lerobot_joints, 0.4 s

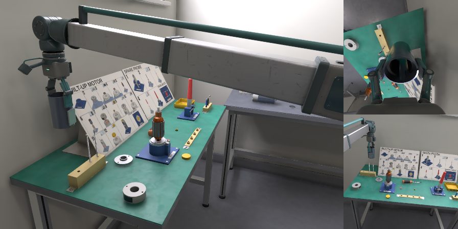R joints 5 97 281 280 0 -97 97, 1061 -92 250, 0 0 -100, 98 -21 0, 69. Torso joints 651. Base. Camera 452 498 500, 33 -88 -35, -93 -35 2
{"j1.pos": 5.2, "j2.pos": 96.6, "j3.pos": 280.5, "j4.pos": 280.4, "j5.pos": 0.0, "j6.pos": -96.6, "j7.pos": 96.8, "grip.pos": 72, "t1.pos": 650.9, "forward.pos": 0.0, "left.pos": 0.0, "turn_left.pos": 0.0}

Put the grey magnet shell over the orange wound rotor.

{"j1.pos": 6.4, "j2.pos": 98.8, "j3.pos": 272.6, "j4.pos": 272.5, "j5.pos": 0.0, "j6.pos": -98.7, "j7.pos": 80.7, "grip.pos": 63, "t1.pos": 651.1, "forward.pos": 0.0, "left.pos": 0.0, "turn_left.pos": 0.0}
